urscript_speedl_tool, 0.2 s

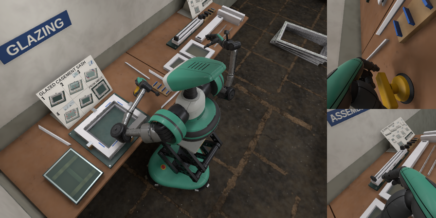R 352 960 1200, -83 52 19, 22 0 98, 96, tips 15 -12 123, 21 106 124, 4 106 125, -13 107 122, -28 104 102. L -123 1205 954, -52 85 11, -21 -1 -98, 72, tips 15 12 123, 15 -105 124, 6 -43 74, -10 -40 66, -21 -39 60. Base. Camera 1263, 4 84 54, 100 -5 0

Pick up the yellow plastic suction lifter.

speedl(in_tool([0.000, 0.000, 0.000, 0.00, 0.00, 0.00]), a=5) # right
rq_move(0) # right
set_thumb([0.000, 0.000, 0.000]) # right
set_index([0.000, 0.000, 0.000]) # right
set_middle([0.000, 0.000, 0.000]) # right
set_ring([0.000, 0.000, 0.000]) # right
set_little([0.000, 0.000, 0.000]) # right
speedl(in_tool([0.000, 0.000, 0.000, 0.00, 0.00, 0.00]), a=5) # left
rq_move(88) # left
set_thumb([0.000, -0.017, 0.002]) # left
set_index([0.000, 0.019, 0.002]) # left
set_middle([0.000, 0.000, 0.000]) # left
set_ring([0.000, 0.000, 0.000]) # left
set_little([0.000, 0.000, 0.000]) # left
set_base([0.000, 0.000, 0.00])
